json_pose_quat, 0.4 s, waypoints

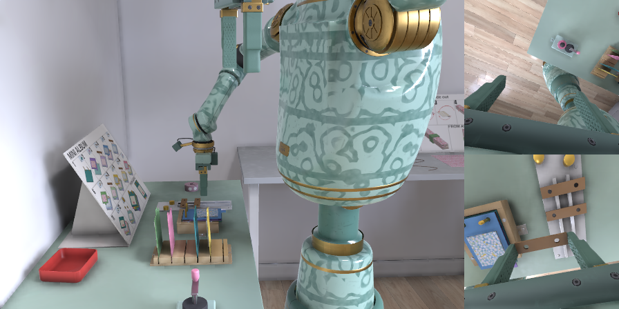R 263 -403 865, 1 0 -100, -20 -98 0, 79. L 333 318 1292, 0 0 -100, 0 -100 0, 110. Base. Camera 495 935 1321, -23 -94 -25, -97 24 -1
{"right": {"position": [0.263, -0.403, 0.865], "rotation": [0.001, -0.995, 0.100, -0.003], "gripper": 0.079}, "left": {"position": [0.333, 0.318, 1.292], "rotation": [0.000, -1.000, -0.001, 0.001], "gripper": 0.110}, "base": [0.000, 0.000, 0.000]}

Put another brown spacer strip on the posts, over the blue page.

{"right": {"position": [0.305, -0.327, 0.866], "rotation": [0.002, -0.995, 0.100, -0.003], "gripper": 0.076}, "left": {"position": [0.332, 0.318, 1.292]}}
